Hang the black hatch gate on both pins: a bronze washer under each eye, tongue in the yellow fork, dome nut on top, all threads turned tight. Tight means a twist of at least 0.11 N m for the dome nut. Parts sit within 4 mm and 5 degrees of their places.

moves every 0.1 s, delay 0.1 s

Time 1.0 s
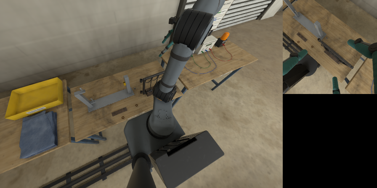C560 R538604392460590519474469592128e536538328

hold
B500502500
B500508500
B500516500
B500523500
B500531500
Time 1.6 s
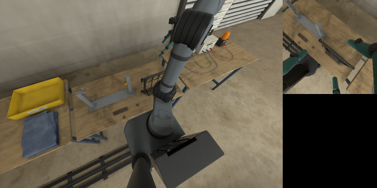C560 R538604392460590519474469592128e537538328

B500538500
B500544500
B500550500
B500556500
B500560500
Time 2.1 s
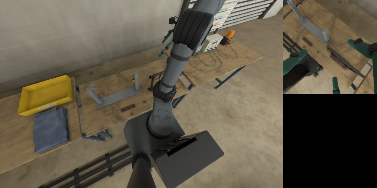C560 R538604392460590519474469592128e539538329

B500564500
B500566500
B500568500
B500569500
B500570500
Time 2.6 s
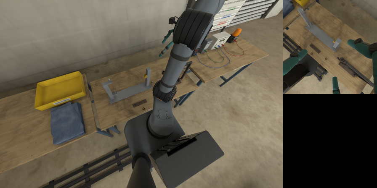C560 R538604392460590519474469592128e540538330

B500569500
B500568501
B500566501
B500563500
B500559500
